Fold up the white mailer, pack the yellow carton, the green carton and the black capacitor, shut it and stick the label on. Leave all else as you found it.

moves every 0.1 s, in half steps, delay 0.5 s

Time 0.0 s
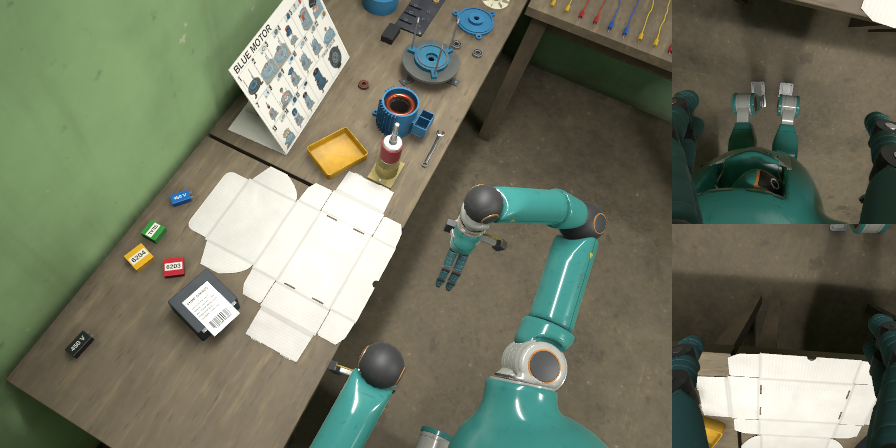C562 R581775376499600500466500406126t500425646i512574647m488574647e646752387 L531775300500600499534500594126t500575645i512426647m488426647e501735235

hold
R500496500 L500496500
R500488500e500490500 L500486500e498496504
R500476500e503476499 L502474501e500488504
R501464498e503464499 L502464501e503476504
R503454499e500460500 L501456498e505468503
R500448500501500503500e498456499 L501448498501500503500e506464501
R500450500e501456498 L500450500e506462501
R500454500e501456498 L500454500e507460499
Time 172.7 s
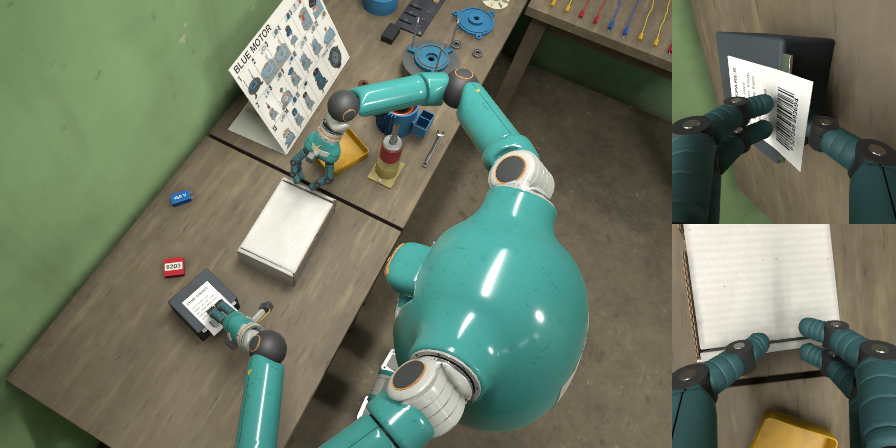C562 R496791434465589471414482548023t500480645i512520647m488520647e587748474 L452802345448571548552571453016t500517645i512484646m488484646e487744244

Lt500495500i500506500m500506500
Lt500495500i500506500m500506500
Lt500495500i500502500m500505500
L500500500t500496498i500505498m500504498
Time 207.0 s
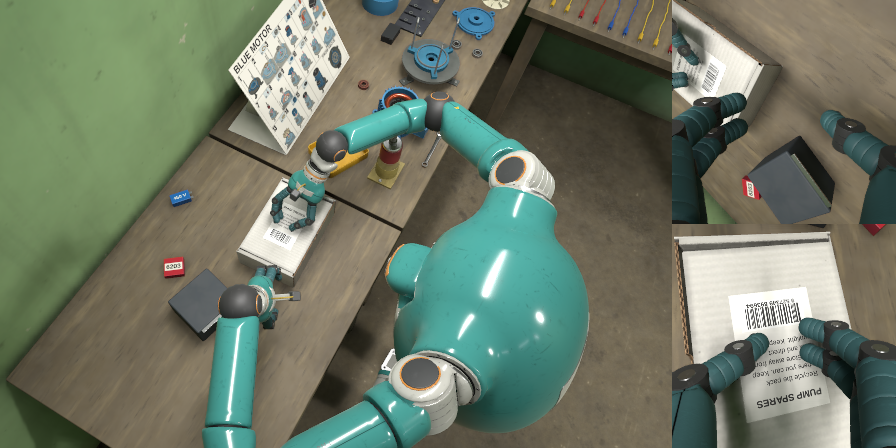C562 R485797408455580461418480553024t500479645i512520647m488520647e576760466 L482777351517590541508540409058t500538645i512463646m488463647e480722253

hold
hold
hold
R500500500
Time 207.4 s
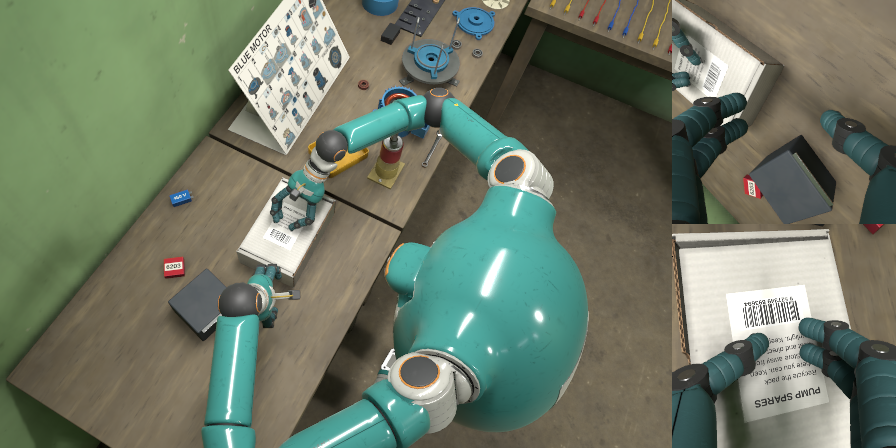C562 R484797408455580461418480553024t500479645i512520647m488520647e576757467 L482776351516590541507540409058t500538645i512463646m488463647e480722253

hold
hold
hold
hold
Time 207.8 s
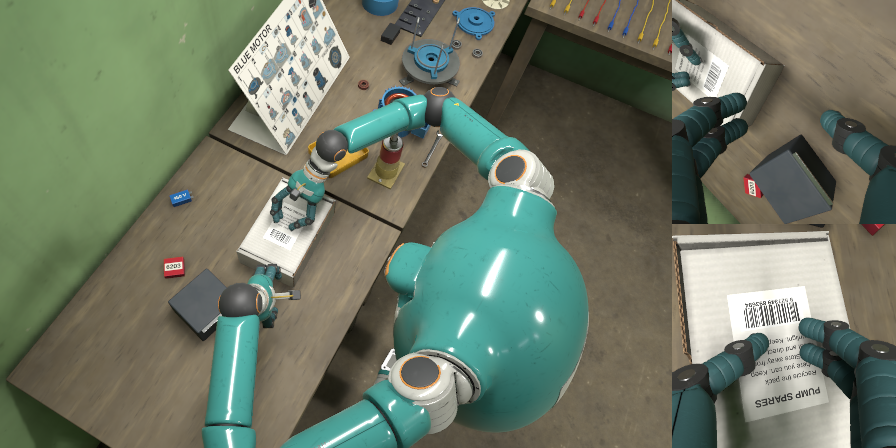C562 R484797408455580461418480553024t500479645i512520647m488520647e576757467 L482776351516590541507540409058t500538645i512463646m488463647e480722253

Re499482507
Re496458514
Re492444515
Re490442512
Re491444509
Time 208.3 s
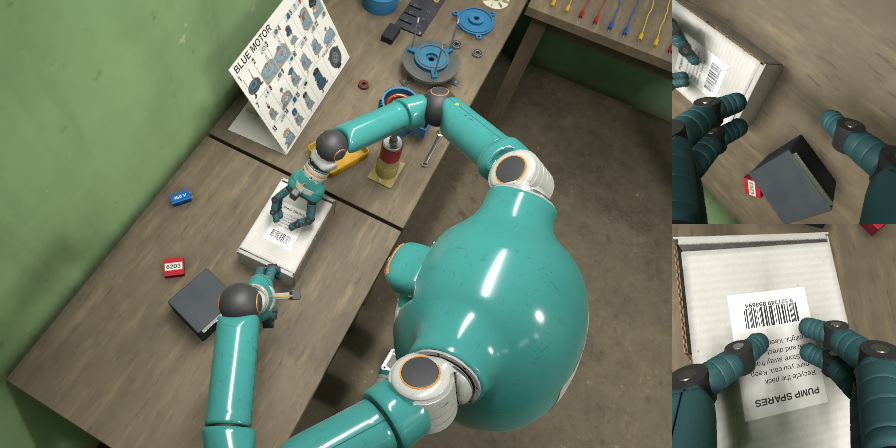C562 R484797408455580461418480553024t500479645i512520647m488520647e576757467 L482777351516590541508540409058t500538645i512463646m488463647e480722253

R500502500e489444506
Re488446504
Re488446502
Re488454499
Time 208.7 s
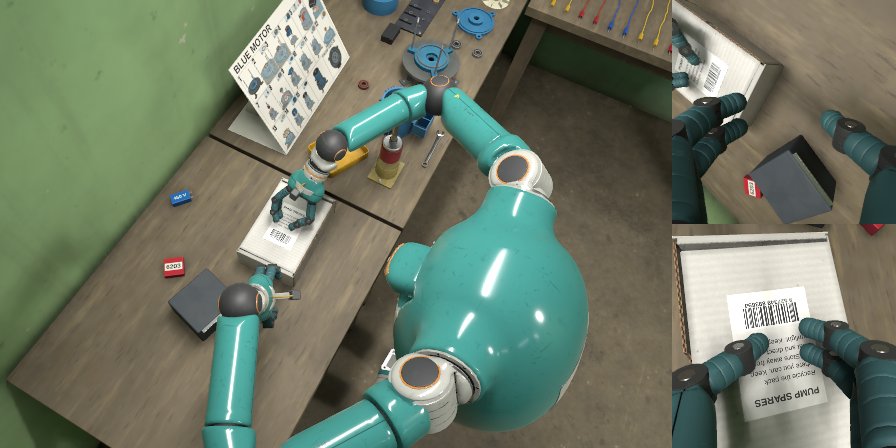C562 R484797408455580461418480553024t500479645i512520647m488520647e574746470 L482777351516590541508540409058t500538645i512463646m488463647e480722253

hold
hold
R503504501
hold
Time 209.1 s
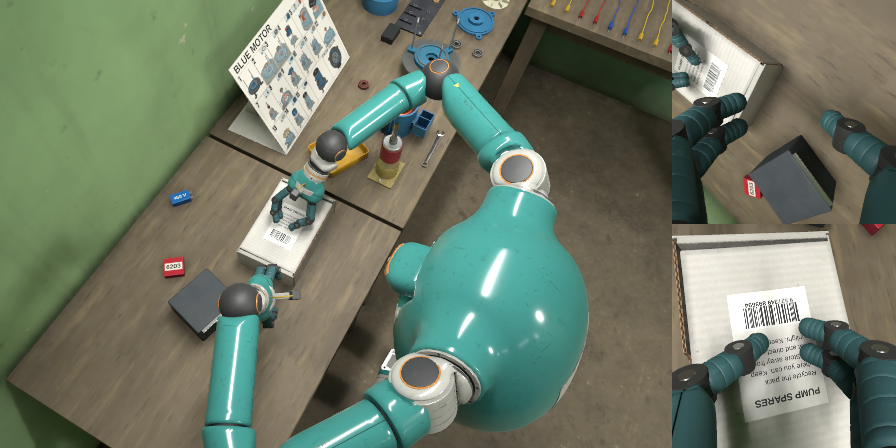C562 R484797408455580461418480553024t500479645i512520647m488520647e572734471 L482777351516590541508540409058t500538645i512463646m488463647e480722253

hold
R502508499503500496500
R504516498505498493500
R503518496506498490500
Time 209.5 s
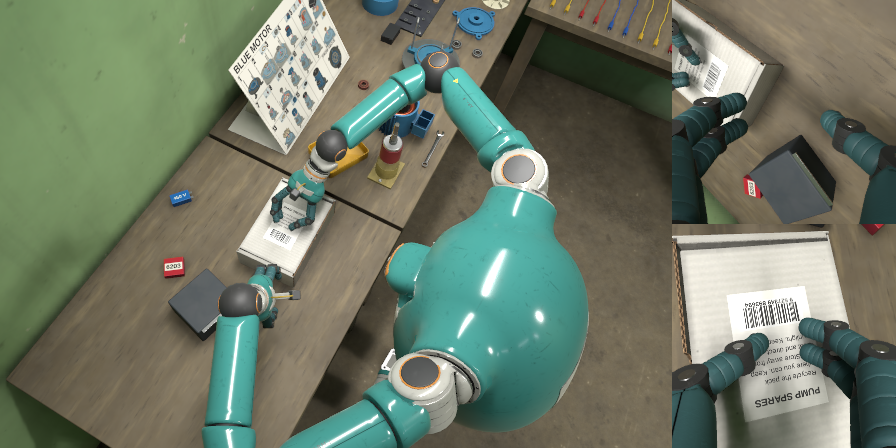C562 R484797408455580461418480553024t500479645i512520647m488520647e571731470 L482777351516590541508540409058t500538645i512463646m488463647e480722253

R504518498506498490500
R504520500m500499500
R504520500502500495500
Rt500498501 L498500501
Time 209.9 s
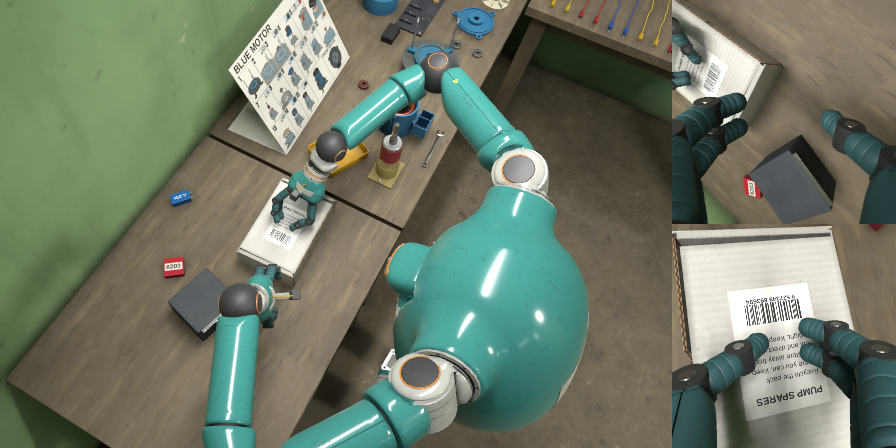C562 R485798408457582462417481552024t500479645i512520647m488520647e570731470 L482777351516590541508540409058t500538645i512463646m488463647e480722253

hold
Rm500497501
Rt500497502
R503516501
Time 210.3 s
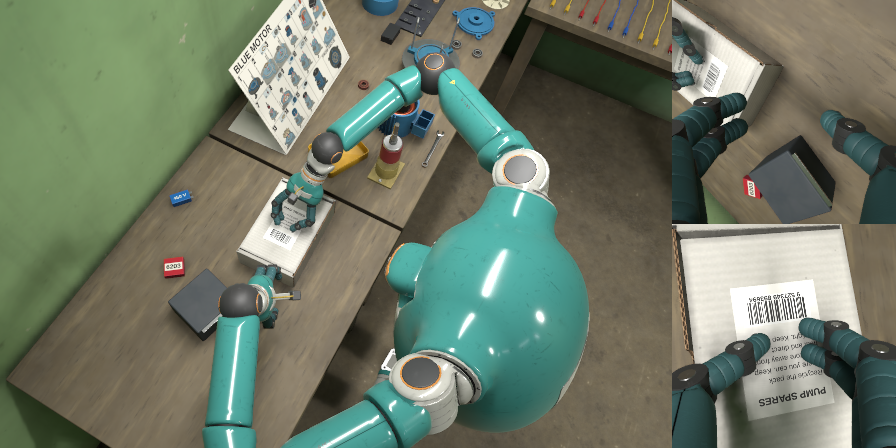C562 R485799407460584464416483551023t500481645i512520647m488522646e568731469 L482777351517590541508540409058t500538645i512463646m488463647e480722253

R503504501t500496502m500496501
R502488499
R498478488
R489474476t500500499m500499500
R487488466t500502499m500501500e474490485
R484502466
R488518473
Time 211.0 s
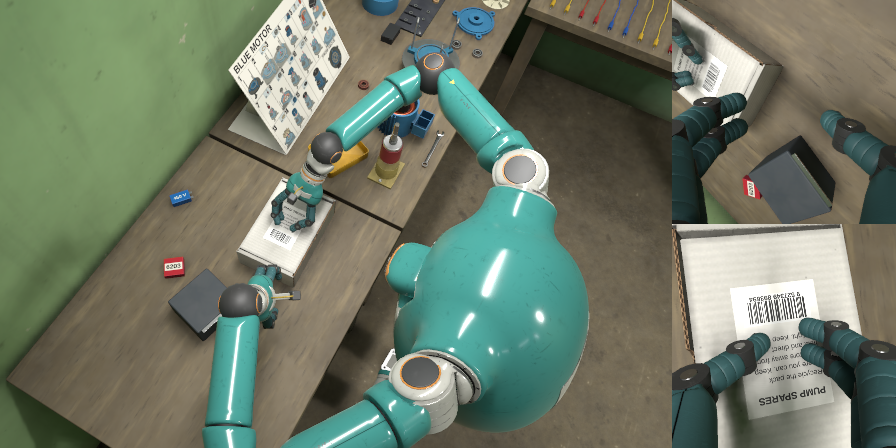C562 R485798407461585464416483551024t500479646i512520647m488521647e568730469 L482777351517590541508540409058t500538645i512463646m488463647e480722253

R492526486
R497530495
R499526498
R504522498m500502500
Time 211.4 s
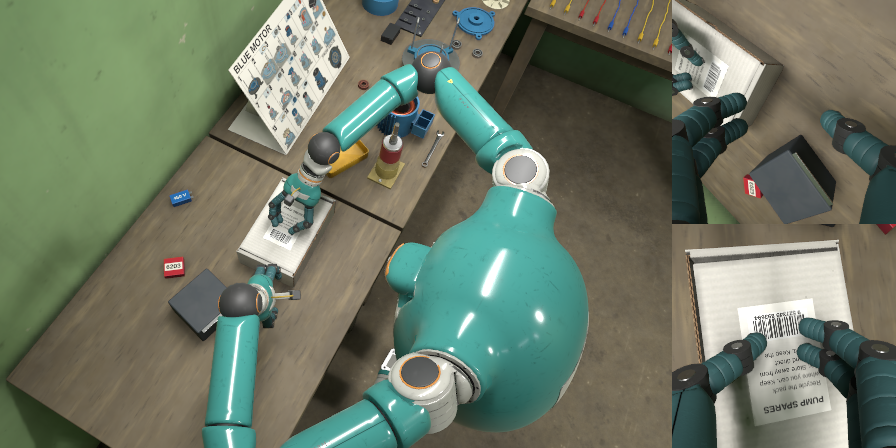C562 R483795402462585464416484551024t500478646i512520647m488518647e563728466 L482777351516590541508540409058t500538645i512463646m488463647e480722253

hold
R503520501
hold
Rt500498501
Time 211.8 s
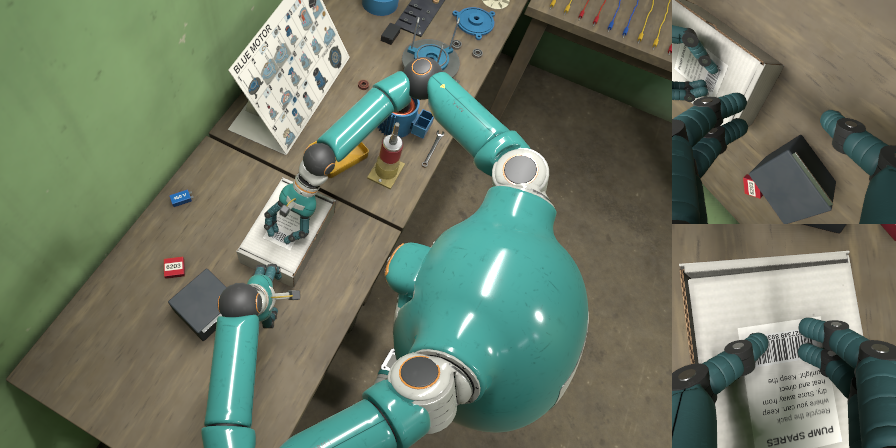C562 R481798399461585464416483551023t500479646i512520647m488518646e561731465 L482776351516590541507540409058t500538645i512463646m488463647e480722253

hold
R501518502m500501502
R500510500t500497501
R500500500500500500500t500495501i500502500m500503502
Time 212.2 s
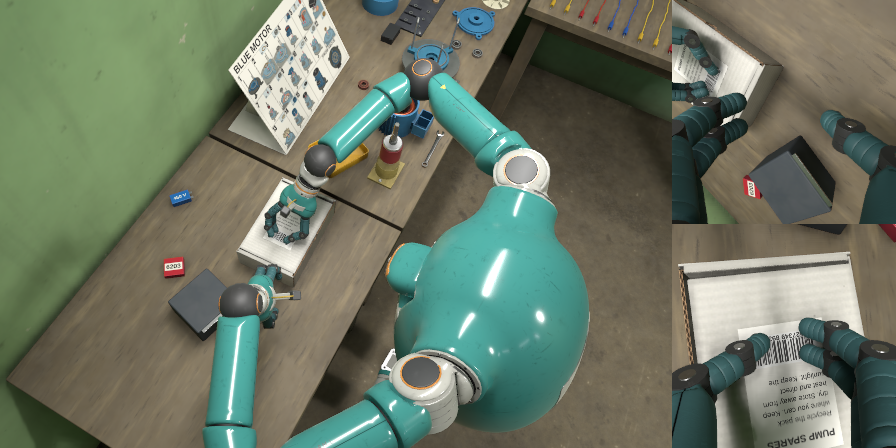C562 R481799399461584464416483551023t500480645i512520647m488520646e561731465 L482777351517590541508540409058t500538645i512463646m488463647e480722253

R502486499t500495501
R500470500500500500500t500493501i500504500m500507501
R504448507502500499500t500497500i500504500m500504500
R509436518504500498500i500504500e515454508
R519432535505498497500t500498499i500504499m500503499
R528436548504498495500i500504500
R536446558504500495500t500495500i500505500m500505500
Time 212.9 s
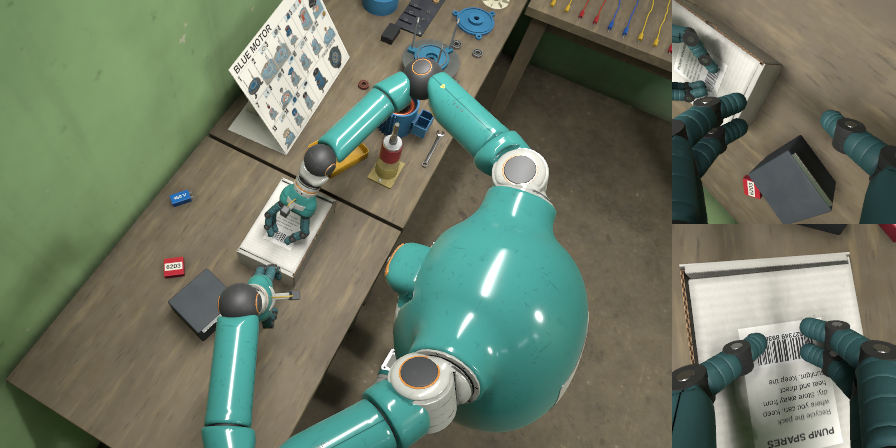C562 R481797399461585464416483551029t500476646i512521647m488522647e561730465 L482777351517590541508540409058t500538645i512463646m488463647e480722253

R539454565505500497500m500504500
R541464569505498497500t500495500i500505500m500505500
R543470572504498495500
R544476574504498495500t500495500i500506500m500505500e563478516
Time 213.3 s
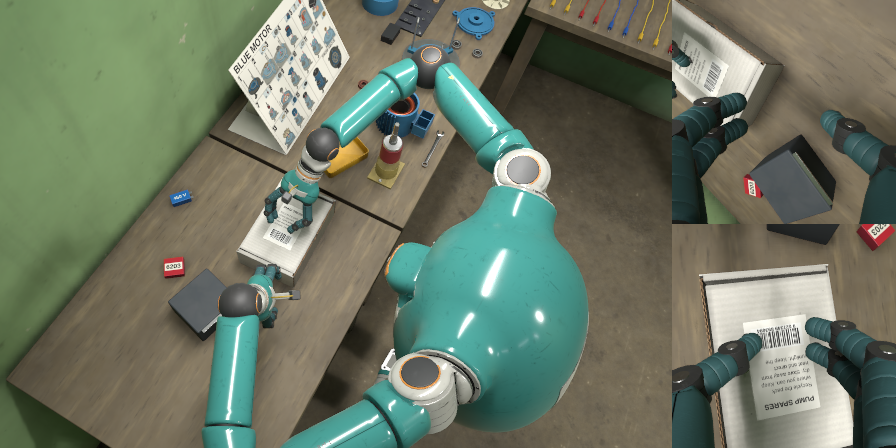C562 R484783404462586466415483550036t500473645i512526646m488526647e567720468 L482777351516590541508540409058t500538645i512463646m488463647e480722253

R542480570504500495500i500504500
R527488547t500494500i500506500m500506500
R511498521
R501500506
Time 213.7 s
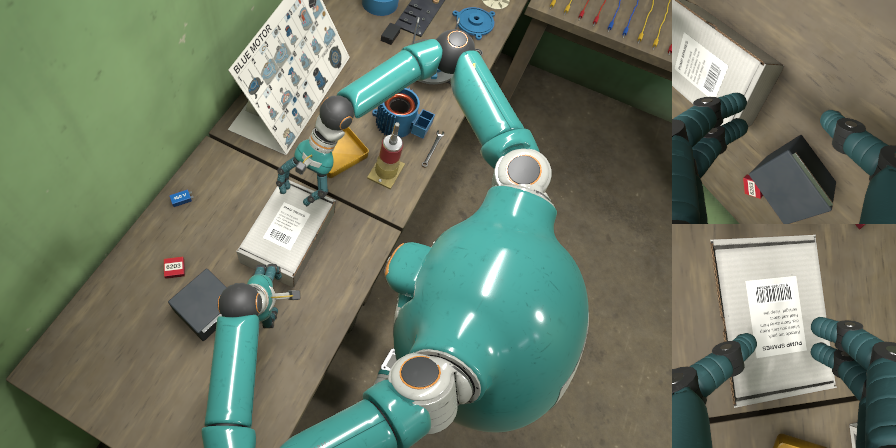C562 R493773419464588469415483549046t500468645i512531647m488531647e581715473 L482777351516590541508540409058t500538645i512463646m488463647e480722253

hold
R500500500
hold
hold
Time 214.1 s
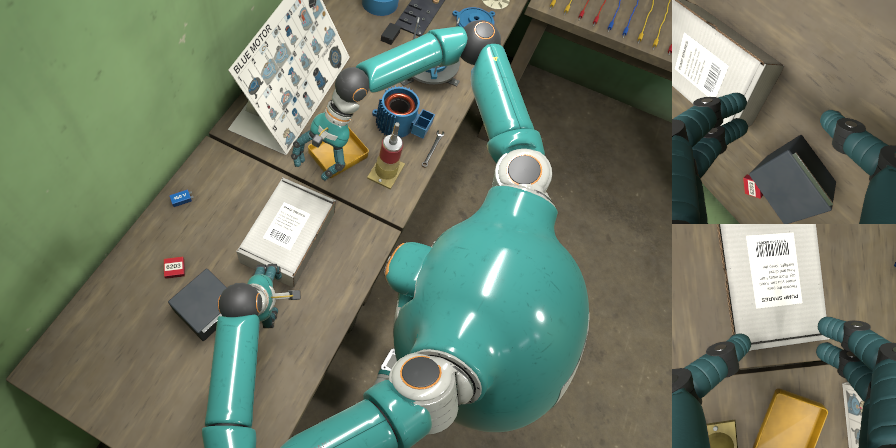C562 R501769431466590471414484549056t500463645i512536647m488536647e590712475 L482777351516590541508540409058t500538645i512463646m488463647e480722253

hold
hold
hold
hold
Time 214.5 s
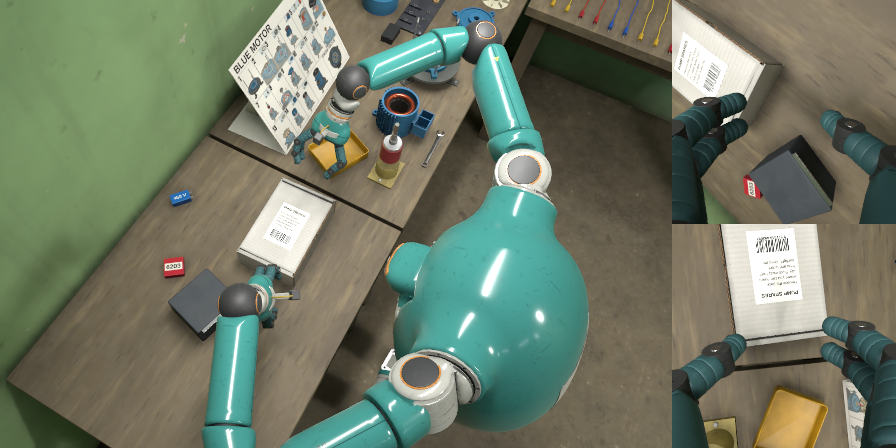C562 R501769431466590471414484549060t500461645i512538647m488538647e590712475 L482777351516590541508540409058t500538645i512463646m488463647e480722253

hold
hold
hold
hold
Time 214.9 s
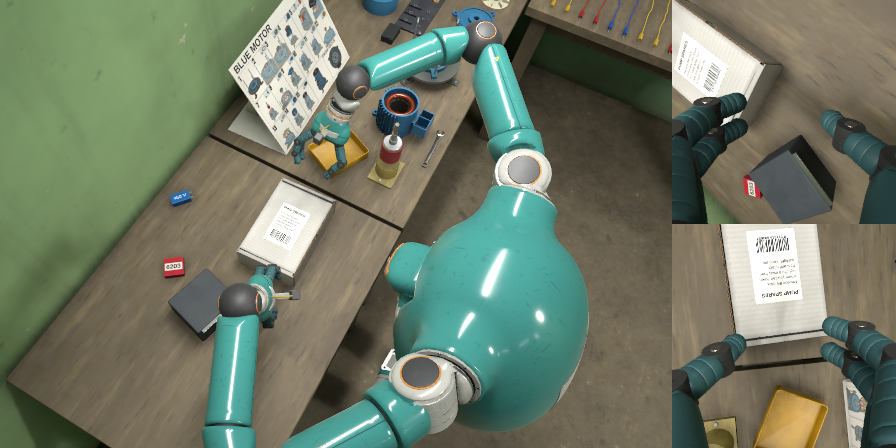C562 R501769431466590471414484549060t500461645i512538647m488538647e590712475 L482777351516590541508540409058t500538645i512463646m488463647e480722253

hold
hold
hold
hold
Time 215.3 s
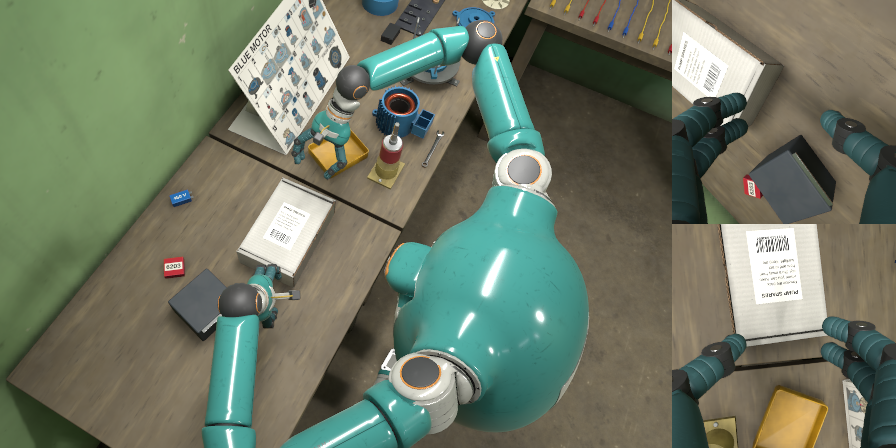C562 R501769431466590471414484549060t500461645i512538647m488538647e590712475 L482777351516590541508540409058t500538645i512463646m488463647e480722253

done
